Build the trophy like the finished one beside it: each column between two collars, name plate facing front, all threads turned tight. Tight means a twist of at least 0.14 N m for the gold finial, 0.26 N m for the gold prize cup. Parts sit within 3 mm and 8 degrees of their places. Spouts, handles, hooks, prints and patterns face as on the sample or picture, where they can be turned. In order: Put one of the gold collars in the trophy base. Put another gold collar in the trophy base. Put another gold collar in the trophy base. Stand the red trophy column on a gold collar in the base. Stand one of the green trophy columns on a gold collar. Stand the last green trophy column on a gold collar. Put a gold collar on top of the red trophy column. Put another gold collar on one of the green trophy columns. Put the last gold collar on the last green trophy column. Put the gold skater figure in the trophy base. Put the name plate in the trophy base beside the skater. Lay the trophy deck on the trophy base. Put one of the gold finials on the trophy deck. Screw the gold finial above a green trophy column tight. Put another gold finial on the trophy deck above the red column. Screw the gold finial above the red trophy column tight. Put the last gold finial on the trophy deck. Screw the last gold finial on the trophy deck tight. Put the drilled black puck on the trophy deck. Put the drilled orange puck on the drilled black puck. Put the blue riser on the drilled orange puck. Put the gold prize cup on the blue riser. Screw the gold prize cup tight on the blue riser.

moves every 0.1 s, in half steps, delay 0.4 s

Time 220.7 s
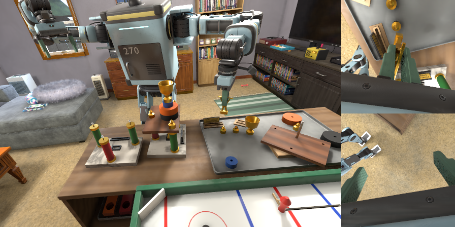C532 R371530448519596482435498424110e312509509 L546586399500600500455500411011e589520464

L422446455500492500500
L420446455500492502500
L418452456500492500500e435478442
L415454460498490500500
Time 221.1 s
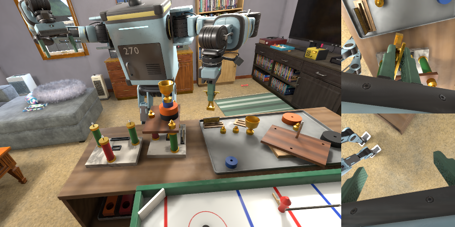C532 R371530448519596482435498424110e312509509 L530574389500600500460500408011e580520450

L409462464498490500500
L407468466500490500500
L402480469500490500500
L400488473500490500500
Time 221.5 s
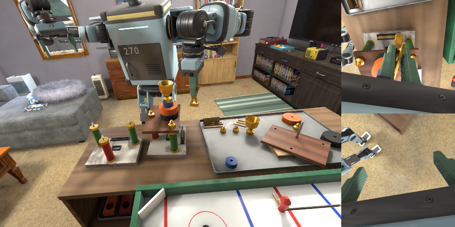C532 R371530448519596482435498424110e312509509 L512563380500600500466500406011e567516437

L397500481498488500500
L397510487498488500500e414496474
L398524495500490502500e415502480
L402534499500490502500e419510487
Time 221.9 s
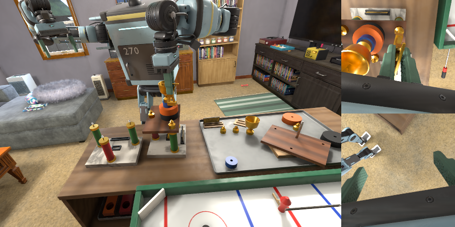C532 R371530448519596482435498424110e311509509 L491557373500600500474501404011e549513426

L405546506500490500500e424520491
L411554512500490500500e428524494
L414560516498490500500
L420560519498490500500
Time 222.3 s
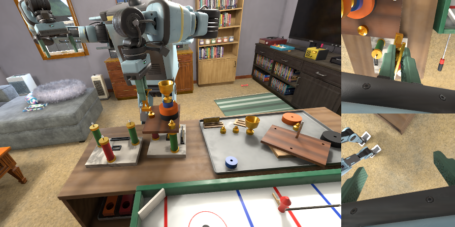C532 R371530448519596482435498424110e312509509 L469560370500600500482500402011e530513420

L424570523500490500500
L425572525500492502500
L429574526500492502500
L435576526500492500500
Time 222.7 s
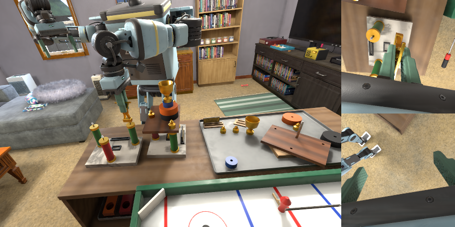C532 R371530448519596482435498424110e312509509 L450572373500600500489500401011e514518419

L448578521500494500500
L463578515498496500500e458534516
L479566506
L492548503
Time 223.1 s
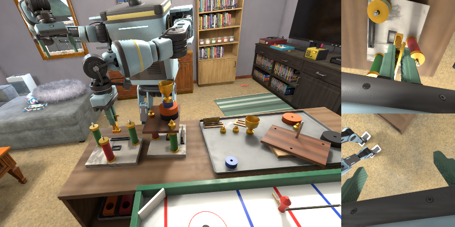C532 R371530448519596482435498424110e312509509 L435587378500600500496500400011e500526420

L500524500
hold
hold
hold
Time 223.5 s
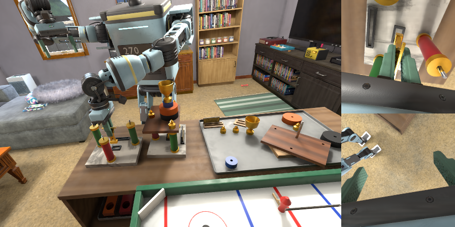C532 R370530448519596482435498424110e312509509 L427603381501600500498500400011e490534424

L498512500500500498500
L498526500500500496500
L498530502
L500522500
L500512502
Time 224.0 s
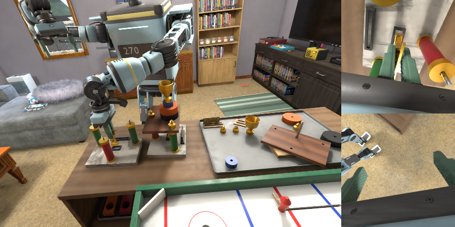C532 R371530448519596482435498424110e312509509 L428605381500600500498500400011e490536424

L500504500
hold
hold
L500504500500500500511
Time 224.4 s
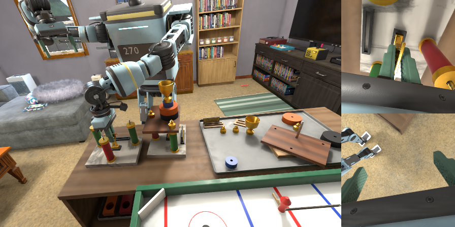C532 R370530448519596482435498424110e312509509 L427610381502600500498500400011e487538426

hold
hold
hold
L500486500500494500500
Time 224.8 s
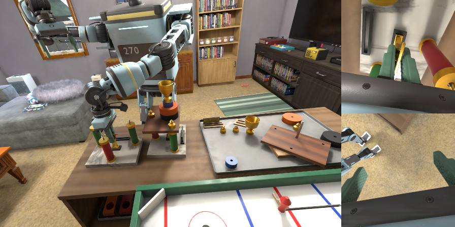C532 R371530448519596482435498424110e312509509 L427610381502600500498500400011e487538426

L500468500500486498500
L504448498500476498500
L510434497500468498500
L523430492500464498500
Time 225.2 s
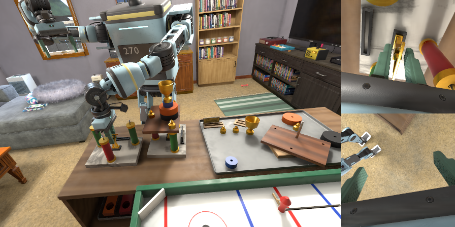C532 R371530448519596482435498424110e312509509 L427610381502600500499500400022e487539426

L533432487500464498500e532460483
L544438482502464498500e538462483
L550442476502462498500
L556448477502462498500
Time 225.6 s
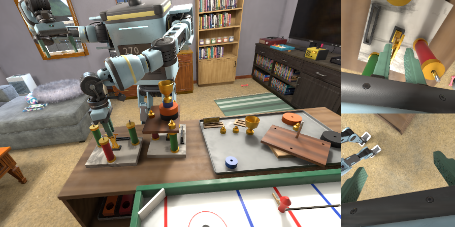C532 R370530448519596482435498424110e312509509 L429598381503600500518499402022e489534424

L558446475500464498500
L560450477502464498506
L558454479502464498500
L556458481502464498500
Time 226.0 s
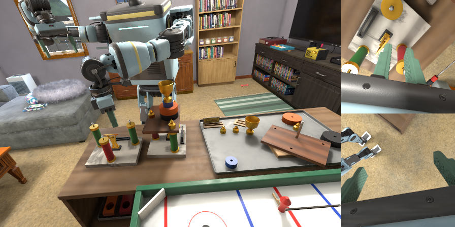C532 R371531448519596482435498424110e312509509 L438586377504600502545500410022e497526421

L556460483502464498500
L555464487502464498500e538476497
L555468491502464498500
L553472493502464498500
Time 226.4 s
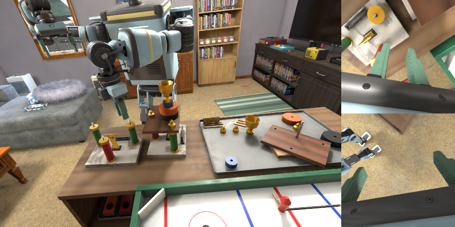C532 R371530448519596482435498424110e312509509 L451575372505600504567500426028e507522419

L553476495502464498500
L552478499502464498500
L552482501502464498500
L552486503502464498500
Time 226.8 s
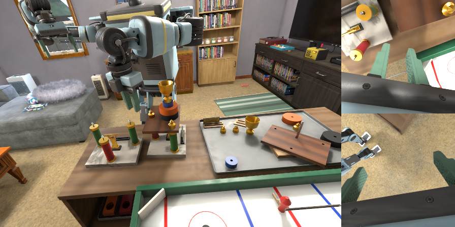C532 R371530448519596482435498424110e312509509 L463567369504600507584500447028e516517418

L552490507502464500500
L551494511502462500500
L551498513502462500500
L549502514502464500500e551498513
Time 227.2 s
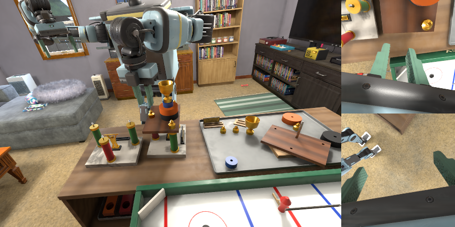C532 R371530448519596482435498424110e312509509 L474563369503600509596500471028e525516419

L549506518504464500500
L546510522504464500500
L546514524502464500500
L544516526502464500500
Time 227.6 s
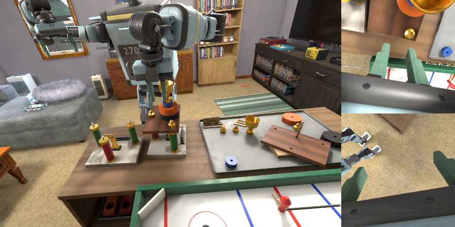C532 R371530448519596482435498424110e312509509 L485562371500599511600500499028e536516421

L544520528502464500500
L543524530502464500500
L543528534504464502500
L543532538504464502500
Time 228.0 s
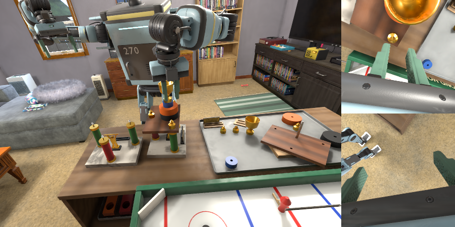C532 R371530448519596482435498424110e312509509 L495564376497599512597500526028e548517425

L543536540502464500500
L540538542502464500500
L540542544502464502500
L540546546502464502500e554504551
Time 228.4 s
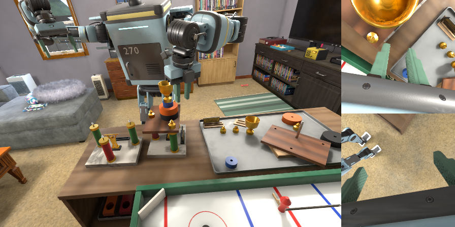C532 R370530448519596482435498424110e312509509 L505570383492599513586500551028e559520432

L540550550502464502500
L540550552502464502500
L542550552502462502500
L542550550502462502500
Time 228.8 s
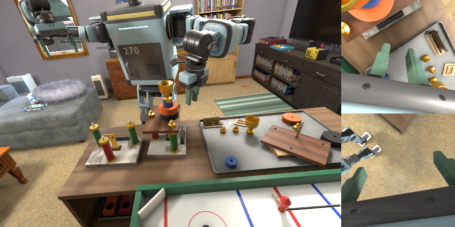C532 R370530448519596482435498424110e312509509 L513578392488599511569500572028e571524441

L540552550502464502500
L540552550500464502500
L540550550500464502500
L538552546502462502500
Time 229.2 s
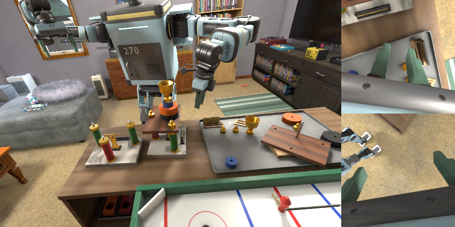C532 R371530448519596482435498424110e312509509 L522589403484598508546500589028e582524453

L533558539502462502500
L522558528500468502500
L511552513500474502500
L506536505500482500500
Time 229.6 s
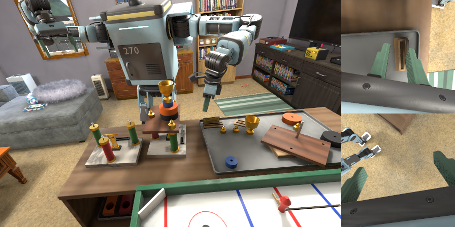C532 R371530448519596482435498424110e312509509 L531600414481598504521500598028e589524466

L502516502500492500500
hold
hold
L500512498
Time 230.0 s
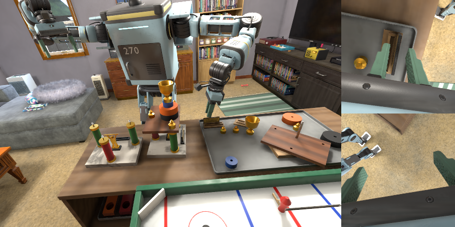C532 R371530448519596482435498424110e312509509 L535612419479598500498500600028e592524471

L500524498
L500530500
L500526500
L500516500
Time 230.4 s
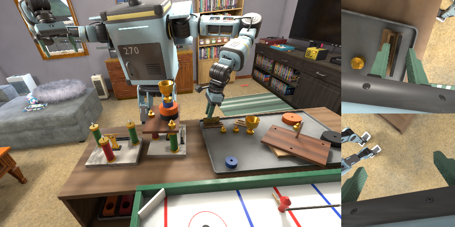C532 R371530448519596482435498424110e312509509 L535613419479598499496500600028e592524471

L500508500
L500502500
hold
L500500500500500500472
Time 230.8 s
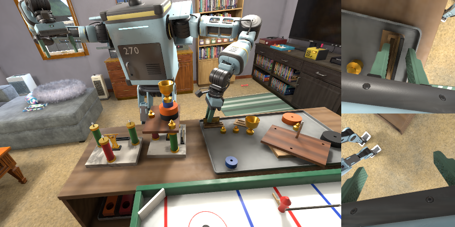C532 R371530448519596482435498424110e312509509 L535619419479598499496500600028e591526469

hold
hold
hold
hold
hold
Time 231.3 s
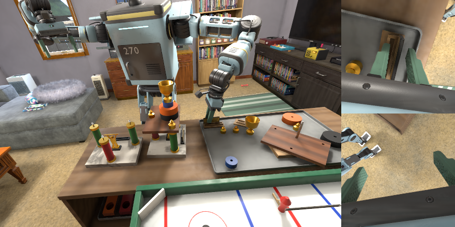C532 R371530448519596482435498424110e312509509 L535619419480598499496500600026e591527469

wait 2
L498480500500508500500
L496456500500518500500
L490434495500528500500
L481420492500534500500
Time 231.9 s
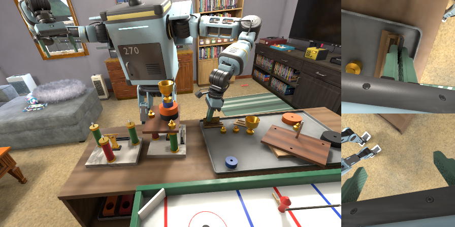C532 R371530448519596482435498424110e312509509 L535619419479598499496500600004e591527469

L471414487500538500500
L463414483500538500500
L460414478500538500500
L460414478500538500500e480490458
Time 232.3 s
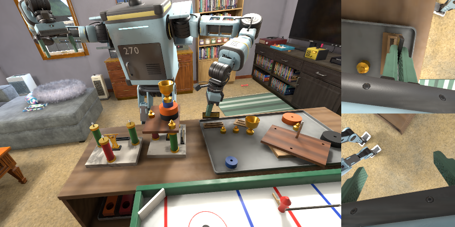C532 R371530448519596482435498424110e312509509 L534609418479598502511500599004e591524470

L460416478502538500500
L460416478500538500500
L460416480500536500500
L460416480500536500500
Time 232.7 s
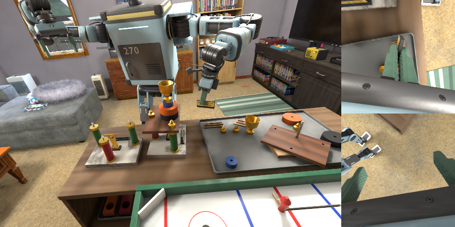C532 R371530448519596482435498424110e312509509 L526590414481598507539501592004e590523466

L460420480500538500500
L460422478500538500500
L460428480500536500500
L459434482500534500500
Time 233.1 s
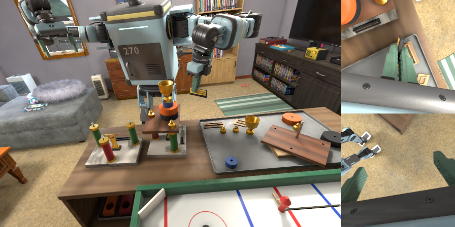C532 R371530448519596482435498424110e312509509 L517572410483598513563501578004e584521456

L461442482500536498500e454474456
L461448484500536498500
L459454484500536500500
L457462486500536500500e453466468
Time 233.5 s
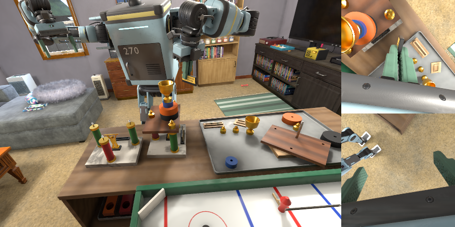C532 R371530448519596482435498424110e312509509 L508555406487598517582501557004e575518445

L457468486500536500500e454456472
L459472486500536500500e454456476
L459482488500536500500e454462478
L457486488500536502500e455456484
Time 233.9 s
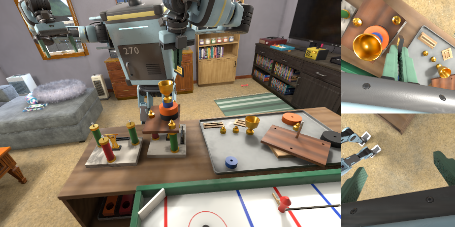C532 R371530448519596482435498424110e312509509 L499544402493598520594500533004e565513436

L457496490500536500500e453464484
L455500490500538500500e451480482
L455510492500538500500
L455516492500536500500
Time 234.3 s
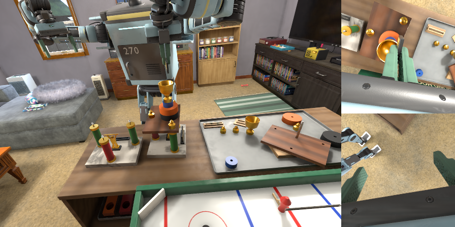C532 R371530448519596482435498424110e312509509 L490539400498598521600500507004e555504430

L454522494498536500500
L454528496498536502500
L454536496500536502500
L454542496500536500500
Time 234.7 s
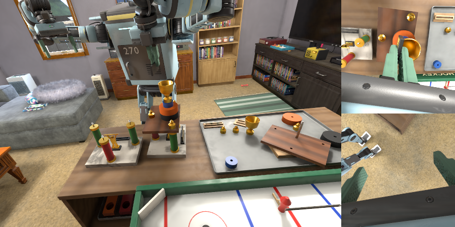C532 R370531448519596482435498424110e312509509 L481540398504598521598500479004e545499426

L452548496500536500500
L452554498500536500500
L452562500500536500500e453522490
L452568500500536500500e451524492
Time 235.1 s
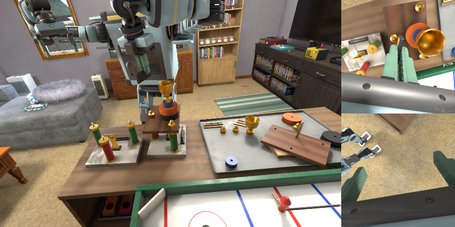C532 R371530448519596482435498424110e312509509 L471547397509598518588500453004e535502422

L450574502500536500500
L450578502498536502500
L450582502498538502500
L450580500500538500500
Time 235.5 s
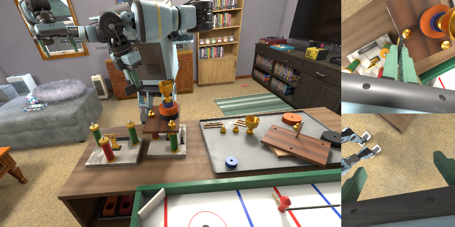C532 R371530448519596482435498424110e312509509 L460559396514598515573500431004e524507420

L448580501500538500500
L448582501498538500500e439536507
L448582501498538502500e439544511
L450580500500536502500
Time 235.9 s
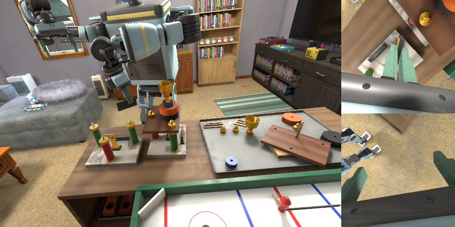C532 R371530448519596482435498424110e312509509 L450576396518598511551500414004e513515419

L456580500500536500500
L466580501498536500500
L478566500498528502500
L490550499500520502500
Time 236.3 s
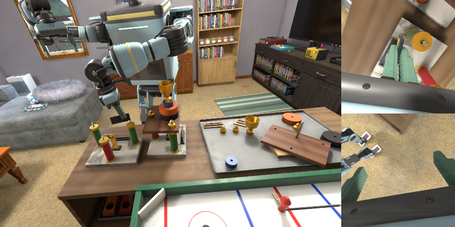C532 R370530448519596482435498424110e312509509 L438594396520598505525500403004e500524420

L498526498500510500500
hold
hold
L500500500500500500500
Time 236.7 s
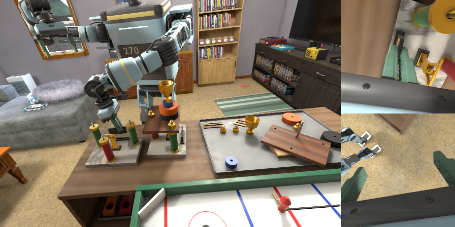C532 R370530448519596482435498424110e312509509 L432609396521598500502499400004e490534424

L500502500
L500512500
L500524500
L498528502
L498522500
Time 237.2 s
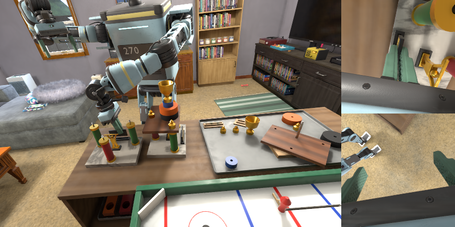C532 R371530448519596482435498424110e312509509 L432611396521598499498499400004e489536425

L500512500
hold
hold
L500502500502500500514
